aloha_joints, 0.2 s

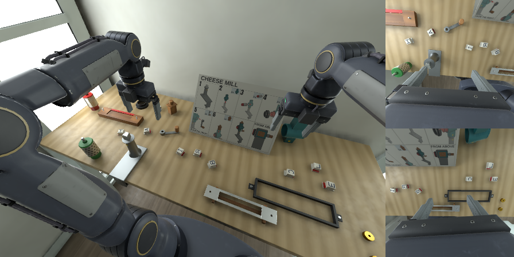R joints -24 18 -1 79 -19 87 20, 457 -143 1160, 7 1 -100, 6 -100 -1, 84. L joints 2 2 -3 88 -20 89 -5, 383 343 1145, 0 0 -100, 0 -100 0, 110. Torso joints 508. Base. Camera 46 28 1520, 63 23 -74, 35 -94 0
[0.034, 0.030, -0.048, 1.536, -0.347, 1.547, -0.079, 1.00, -0.415, 0.308, -0.014, 1.380, -0.333, 1.522, 0.352, 0.76, 0.508, 0.000, 0.000, 0.000]

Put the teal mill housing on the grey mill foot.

[0.034, 0.030, -0.048, 1.536, -0.347, 1.548, -0.079, 1.00, -0.307, 0.369, -0.044, 1.339, -0.341, 1.406, 0.197, 0.76, 0.508, 0.000, 0.000, 0.000]
